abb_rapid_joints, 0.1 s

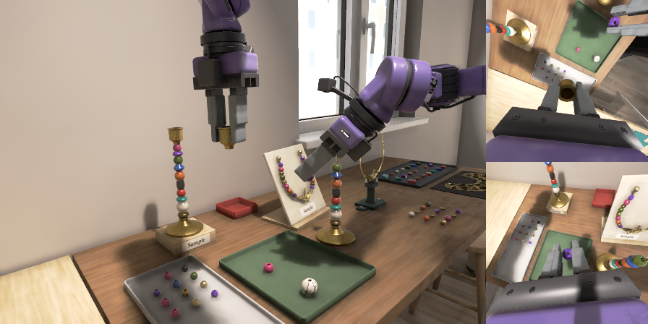R joints 84 6 91 104 -107 -104 -64, 487 126 186, 68 18 -71, 26 -97 0, 22. L joints 148 21 18 87 -6 -81 137, 551 263 267, 0 0 -100, -99 -12 0, 30. Torso joints 760. Base. Camera 192 621 332, 66 -72 -22, -74 -67 -5
T_ROB_R: MoveAbsJ [84.3,6.1,90.9,103.8,-107.4,-103.7,-63.6], vmax, fine, tool0;
T_ROB_R: g_MoveTo 21.7;
T_ROB_L: MoveAbsJ [148.0,21.5,18.5,86.8,-6.3,-81.5,137.1], vmax, fine, tool0;
T_ROB_L: g_MoveTo 29.8;
Set_torso [760.4];
Set_base [0.0,0.0,0.0];

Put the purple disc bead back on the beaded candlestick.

T_ROB_R: MoveAbsJ [90.2,12.6,94.4,110.4,-96.2,-113.3,-56.0], vmax, fine, tool0;
T_ROB_R: g_MoveTo 17.8;
T_ROB_L: MoveAbsJ [148.2,21.4,18.5,86.7,-6.1,-81.9,137.3], vmax, fine, tool0;
T_ROB_L: g_MoveTo 0.0;
Set_torso [758.5];
